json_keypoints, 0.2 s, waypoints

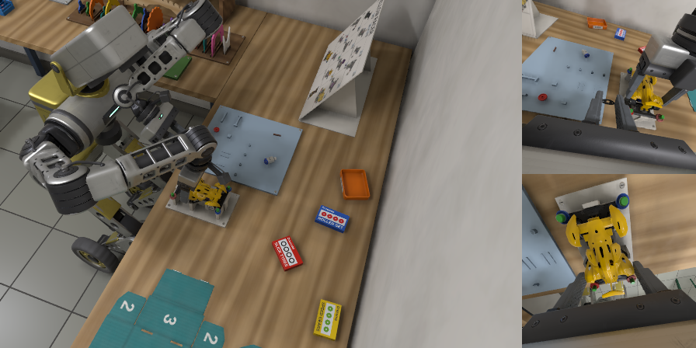R 398 -93 71, -19 -2 -98, 9 -100 0, 83. L 338 1 113, 81 7 -58, 9 -100 0, 23. Base. Camera 784 -617 1034, -20 54 -82, 91 41 5
{"right": {"points": [420.8, -91.2, 188.2, 393.0, -42.0, 70.6, 402.0, -144.2, 70.5]}, "left": {"points": [241.2, -7.5, 183.1, 340.1, -20.5, 113.0, 336.5, 21.9, 112.9]}, "base": [0.0, 0.0, 0.000]}

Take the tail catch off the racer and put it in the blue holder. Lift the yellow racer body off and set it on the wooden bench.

{"right": {"points": [421.1, -91.1, 184.2, 393.3, -44.8, 66.6, 401.8, -141.4, 66.5]}, "left": {"points": [268.7, 4.5, 143.1, 366.5, 3.1, 73.0, 364.8, 23.0, 73.0]}, "base": [-0.1, 0.0, 0.000]}
